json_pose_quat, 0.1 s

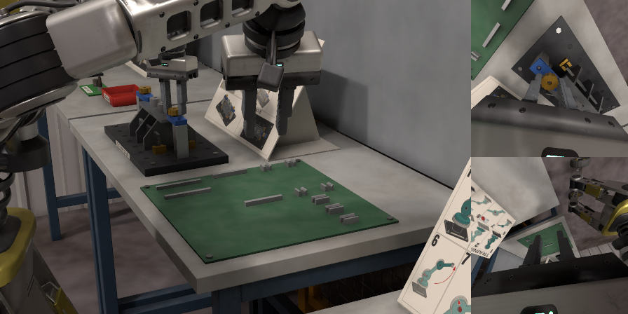R 399 -279 1128, -4 40 -92, -100 -8 1, 30. L 282 518 948, 0 0 -100, -79 61 0, 31. Base. Camera 294 -1198 1395, 7 95 -32, 100 -8 -4
{"right": {"position": [0.399, -0.279, 1.128], "rotation": [0.136, -0.718, 0.665, 0.154], "gripper": 0.030}, "left": {"position": [0.282, 0.518, 0.948], "rotation": [0.001, -0.443, 0.896, -0.002], "gripper": 0.031}, "base": [0.000, 0.000, 0.000]}

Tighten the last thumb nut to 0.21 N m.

{"right": {"position": [0.399, -0.279, 1.129]}, "left": {"rotation": [0.001, -0.379, 0.925, -0.002], "gripper": 0.000}, "base": [0.000, 0.000, 0.001]}
